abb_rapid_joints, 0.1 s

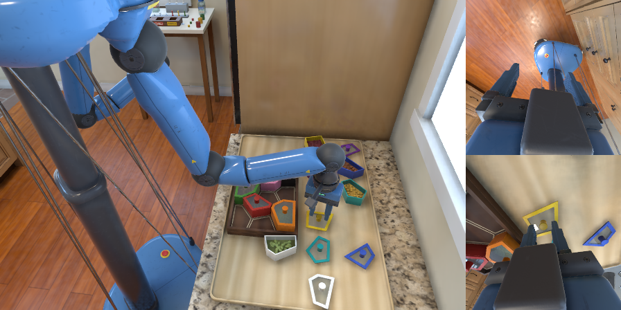R joints 41 11 92 0 -104 -68, 402 -492 51, 0 0 -100, 46 -89 0, 33. L joints 0 -20 131 0 -111 0, 300 216 87, 0 0 -100, 0 -100 0, 94. Torso joints 831. Base. Camera -165 -874 882, 42 61 -67, 79 -61 -5
T_ROB_R: MoveAbsJ [40.6,11.3,92.2,-0.1,-103.6,-67.7], vmax, fine, tool0;
T_ROB_R: g_MoveTo 33.3;
T_ROB_L: MoveAbsJ [0.0,-20.1,131.0,0.0,-110.8,-0.1], vmax, fine, tool0;
T_ROB_L: g_MoveTo 94.0;
Set_torso [831.1];
Set_base [0.0,0.0,0.0];

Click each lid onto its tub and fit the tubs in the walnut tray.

T_ROB_R: MoveAbsJ [40.6,11.0,89.0,-0.2,-100.1,-67.6], vmax, fine, tool0;
T_ROB_R: g_MoveTo 0.3;
Set_base [-0.1,0.1,0.0];
